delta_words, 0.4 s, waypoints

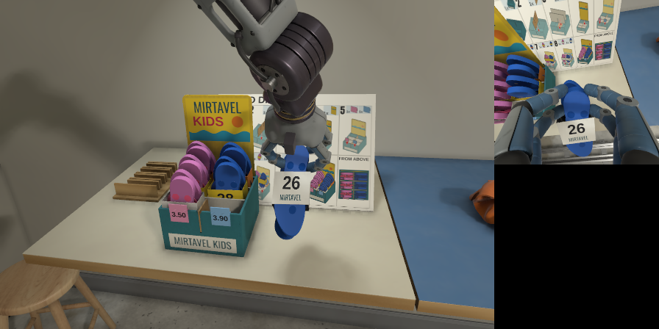R 82 244 582, 13 76 63, 96 7 -28, 23, tips 19 -20 144, 18 19 145, -18 26 146, -18 -25 146. Base. Camera 475, -2 41 91, 100 4 0

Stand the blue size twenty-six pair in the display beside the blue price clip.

R left 83 up 42 near 24 tipaway 26 tipright 5 close 15t500504499i500493498m500487496r500514496
